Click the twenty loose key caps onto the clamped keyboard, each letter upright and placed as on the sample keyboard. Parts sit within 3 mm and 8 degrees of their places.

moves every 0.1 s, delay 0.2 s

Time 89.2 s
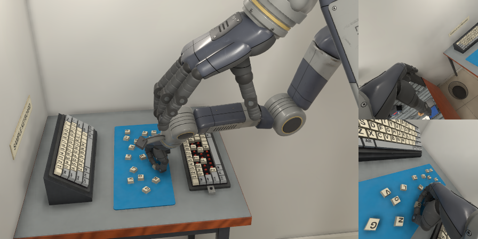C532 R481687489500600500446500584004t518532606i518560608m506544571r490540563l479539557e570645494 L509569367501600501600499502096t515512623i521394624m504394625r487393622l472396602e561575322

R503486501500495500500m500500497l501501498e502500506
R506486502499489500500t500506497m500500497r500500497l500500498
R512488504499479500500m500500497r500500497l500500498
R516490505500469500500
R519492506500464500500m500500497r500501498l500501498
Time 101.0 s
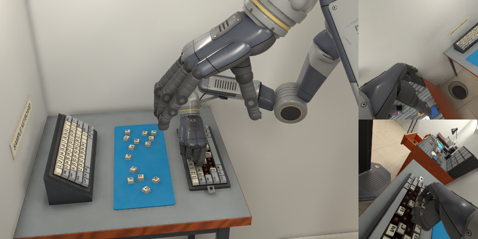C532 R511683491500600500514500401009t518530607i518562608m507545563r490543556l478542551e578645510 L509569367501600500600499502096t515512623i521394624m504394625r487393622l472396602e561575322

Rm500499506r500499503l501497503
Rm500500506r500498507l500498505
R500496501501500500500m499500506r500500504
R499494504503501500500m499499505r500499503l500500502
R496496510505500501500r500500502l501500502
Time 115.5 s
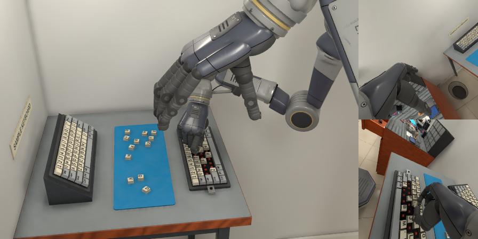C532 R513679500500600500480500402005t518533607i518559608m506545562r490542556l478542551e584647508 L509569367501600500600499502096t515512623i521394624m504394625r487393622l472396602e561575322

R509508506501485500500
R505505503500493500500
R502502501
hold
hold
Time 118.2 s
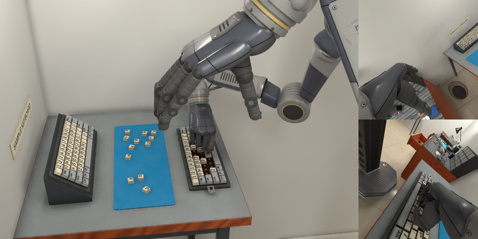C532 R517682508499600506515506401011t518528607i517565608m506543574r490540565l479539559e581645512 L509569367501600500600499502096t515512623i521394624m504394625r487393622l472396602e561575322

R501508502
R502508500
R502508500i500501501
R501507501
R501502502500500499500
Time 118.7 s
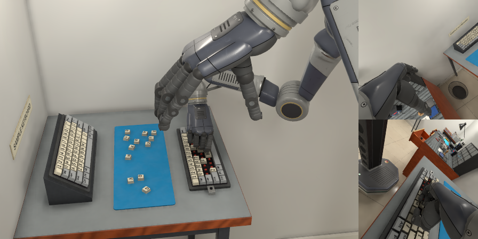C532 R516684510498600508515508401010t518528607i518563606m506543574r490540566l478539559e581645513 L509569366501600501600499502096t515512623i521394624m504394625r487393622l472396602e561575322

R501493502498500499500i499503504
R499488503496503500500
R493487505495507500500i500501501
R483490508496514500500i500499499
R471492513498524500500
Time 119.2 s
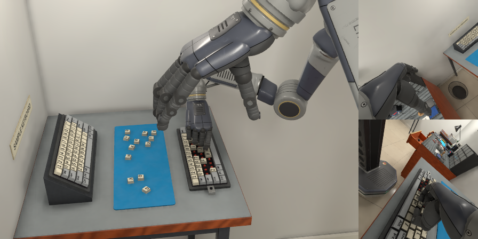C532 R515680511500600502510502401011t518529607i517566609m506543574r490540566l478539559e579644514 L509569367501600500600499502096t515512623i521394624m504394625r487393622l472396602e561575322

R462495516499531500500
R459497517500534500500
R458498518500534501500
R459498518500534501500
R459498518501534501500
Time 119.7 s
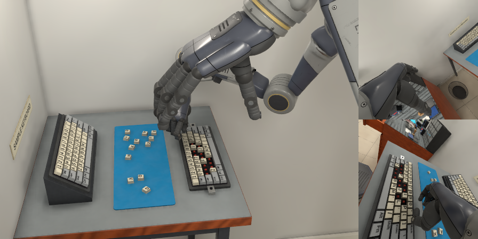C532 R495678519501600500456500410011t518528607i517565608m506543574r490540566l478539559e571640517 L509569367501600500600499502096t515512623i521394624m504394625r488393622l472396602e561575322

R459499518501534501500
R458501517501535501500
R458502517501535501500
R459504518501534501500
R459507518501533501500
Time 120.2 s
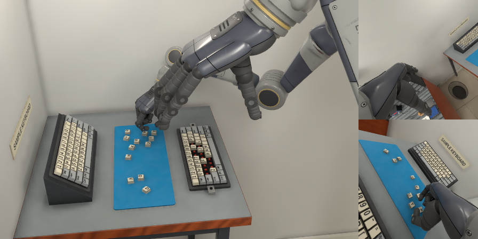C532 R471678528501600500411501455011t518528607i517565608m506543574r490540566l478539559e564636516 L509569367501600500600499502096t515512623i521394624m504394625r488393622l472396602e561575322

R466511514501528501500
R478515509501519501500
R489516505501511501500
R497513502
R501508501
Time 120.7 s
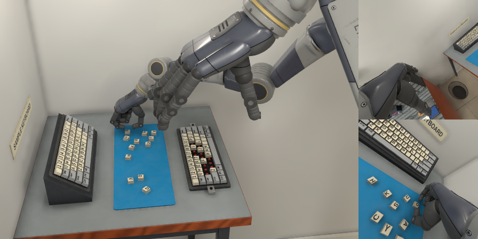C532 R455685534501600500400501496011t518529607i517565608m506543574r490540566l478539559e555631514 L509569367501600500600499502096t515512623i521394624m504394625r487393622l472396602e561575322

hold
R501500500500500500500
hold
hold
hold
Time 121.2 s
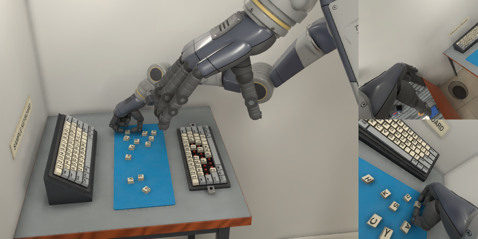C532 R455687535500600500400500497011t518529607i517565608m506543574r490540566l478539559e555631514 L509569367501600500600499502096t515512623i521394624m504394625r487393622l472396602e561575322

Rt500505500i501495500
R501498499500501500500
Ri501495500
Ri500495500
Ri500495500
Rt500499499i500498499
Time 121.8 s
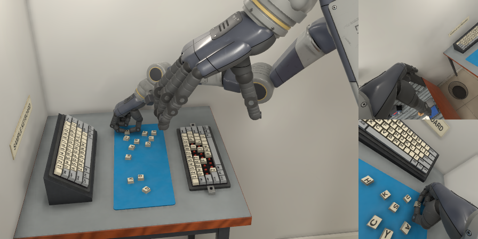C532 R455687534500600500400500498004t517533607i518560608m506543574r490540566l478539559e555631514 L509569367501600500600499502096t515512623i521394624m504394625r488393622l472396602e561575322

R502500500t501502497i501497497m500500498r500500498l501500498
R502499500t501505496i501495496m500500497r500500497
R501495500m500500497l501500497
R502490499500499500500t500506498i501493497m500500497r500500497
R507485496500495500500m500500497r500500497l501500497
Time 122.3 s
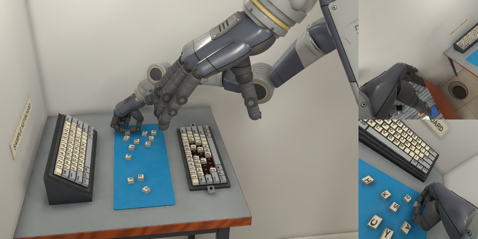C532 R455686534500600500400500498003t518533606i518559608m506543571r490540564l479539557e555631514 L509569367501600500600499502096t515512623i521394624m504394625r488393622l472396602e561575322

R513483491500490500500m500500497e510506504
R525485481500481500500m500500497r500500497l500501498
R536488472500472500500m500500497l500500498
R542493468499467500500
R543496467499466500500m500500497r500501497l500501498
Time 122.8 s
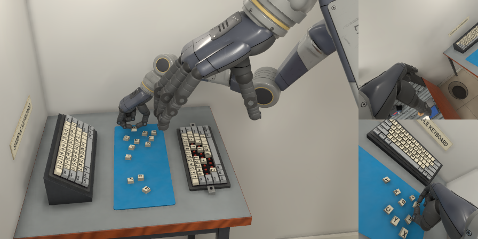C532 R465679527500600501404500471003t518533607i518558608m507543567r490540560l479540554e563637514 L509569367501600500600499502096t515512623i521394624m504394625r487393622l472396602e561575322

R542498466499466500500
R542499466499466499500
R543500467500466499500t499506496m500501499r500501499l500501499
R543500467500466499500
R543501466499466499500
